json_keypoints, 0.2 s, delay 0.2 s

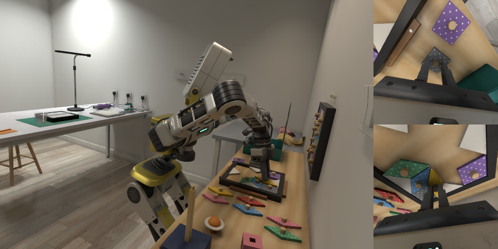R 404 0 845, 28 -9 -96, 30 95 0, 12. L 322 225 831, 0 0 -100, -53 85 0, 28. Base. Camera 486 -866 1214, -46 86 -23, 87 49 9
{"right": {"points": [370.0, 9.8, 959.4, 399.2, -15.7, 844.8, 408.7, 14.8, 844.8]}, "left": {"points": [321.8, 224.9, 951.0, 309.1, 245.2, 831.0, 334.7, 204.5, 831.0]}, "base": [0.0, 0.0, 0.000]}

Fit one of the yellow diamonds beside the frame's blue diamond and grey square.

{"right": {"points": [371.0, 9.7, 953.5, 402.0, -10.1, 838.8, 408.0, 9.1, 838.9]}, "left": {"points": [321.7, 225.1, 943.6, 309.0, 245.3, 823.6, 334.5, 204.6, 823.6]}}
